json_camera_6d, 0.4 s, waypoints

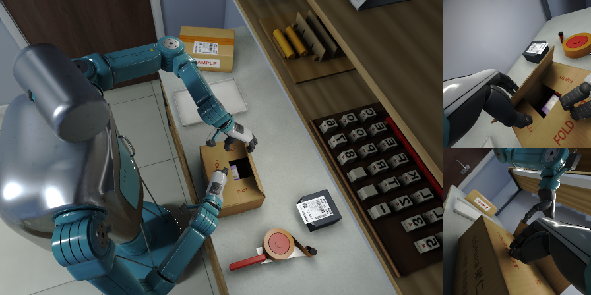R -2 109 1122, 17 -8 98, 31 -94 -13, 0, tips 16 41 123, 21 55 126, 4 55 125. L 59 5 1105, -8 51 85, -100 -2 -8, 61, tips 15 -10 125, 21 -87 125, 4 -85 126. Base. Camera 1161, 4 -49 -87
{"right": {"position": [-0.002, 0.109, 1.122], "rotation": [-0.935, -0.325, 0.140, 0.308, -0.942, -0.130], "gripper": 0.000, "thumb": [0.016, 0.041, 0.123], "index": [0.021, 0.055, 0.126], "middle": [0.004, 0.055, 0.125]}, "left": {"position": [0.059, 0.005, 1.105], "rotation": [0.021, 0.857, -0.515, -0.997, -0.024, -0.080], "gripper": 0.061, "thumb": [0.015, -0.010, 0.125], "index": [0.021, -0.087, 0.125], "middle": [0.004, -0.085, 0.126]}, "base": [0.000, 0.000, 0.000]}

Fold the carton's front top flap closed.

{"right": {"position": [-0.005, 0.117, 1.135], "rotation": [-0.937, -0.322, 0.136, 0.310, -0.945, -0.106], "gripper": 0.027, "thumb": [0.015, 0.012, 0.128], "index": [0.021, 0.055, 0.125], "middle": [0.004, 0.054, 0.125]}, "left": {"position": [0.042, 0.015, 1.112], "rotation": [0.016, 0.857, -0.516, -0.996, -0.031, -0.082], "gripper": 0.066, "thumb": [0.015, -0.006, 0.125], "index": [0.021, -0.086, 0.126], "middle": [0.004, -0.089, 0.125]}, "base": [0.000, 0.000, 0.000]}
